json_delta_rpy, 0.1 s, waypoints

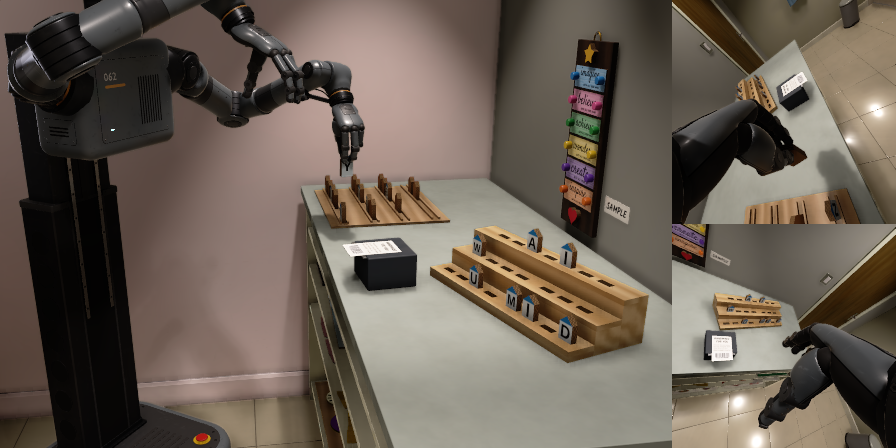R 505 -20 1240, 0 0 -100, 100 0 0, 96, tips 17 -13 122, 29 106 123, 6 107 125, -18 107 121. L 458 394 1030, 1 0 -100, -76 65 0, 7, tips 16 -35 123, 24 -58 125, 6 -58 124, -13 -42 56. Base. Camera 1223 -1156 1400, -43 85 -30, 89 45 -1

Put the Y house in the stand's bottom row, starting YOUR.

{"right": {"position": {"x": 0.2, "y": -0.1, "z": -0.2}}, "left": {"position": {"x": 0.1, "y": 0.0, "z": -0.1}, "rotation": {"roll": 0.0, "pitch": 0.0, "yaw": 0.1}, "grip": 0.00, "thumb": {"thumb_x": 4.0, "thumb_y": -24.6, "thumb_z": -9.9}, "index": {"index_x": -1.0, "index_y": 13.7, "index_z": -5.2}, "middle": {"middle_x": 0.0, "middle_y": 11.3, "middle_z": -5.2}, "ring": {"ring_x": 0.1, "ring_y": 0.0, "ring_z": -0.1}}, "base": {"forward": 32.1, "left": 0.0, "turn_left": 0.0}}
